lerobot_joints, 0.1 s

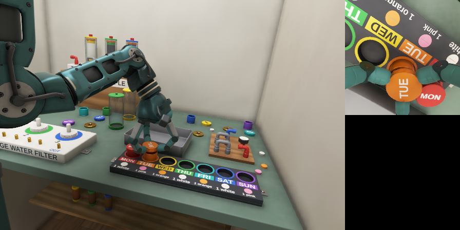R joints 21 -12 120 -36 -89 -120, 292 -149 43, 0 1 -100, -6 100 1, 36, tips 0 -25 136, 24 14 135, -24 14 136. Torso joints 785. Base. Camera -192 -297 317, 93 18 -31, 22 -97 9
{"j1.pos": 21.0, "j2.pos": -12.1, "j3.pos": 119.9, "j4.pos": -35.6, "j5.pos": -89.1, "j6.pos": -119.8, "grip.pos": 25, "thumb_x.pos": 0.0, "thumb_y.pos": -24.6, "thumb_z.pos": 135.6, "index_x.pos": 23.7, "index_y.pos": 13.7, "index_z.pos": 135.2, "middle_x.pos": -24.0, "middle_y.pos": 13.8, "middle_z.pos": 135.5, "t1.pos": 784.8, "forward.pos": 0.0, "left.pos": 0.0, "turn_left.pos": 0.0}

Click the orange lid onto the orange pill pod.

{"j1.pos": 21.4, "j2.pos": -11.9, "j3.pos": 118.5, "j4.pos": -35.5, "j5.pos": -88.0, "j6.pos": -119.5, "grip.pos": 15, "thumb_x.pos": 0.0, "thumb_y.pos": -5.7, "thumb_z.pos": 120.9, "index_x.pos": -1.4, "index_y.pos": 2.6, "index_z.pos": 118.2, "middle_x.pos": 1.0, "middle_y.pos": 2.8, "middle_z.pos": 119.5, "t1.pos": 784.8, "forward.pos": 0.1, "left.pos": 0.0, "turn_left.pos": 0.0}
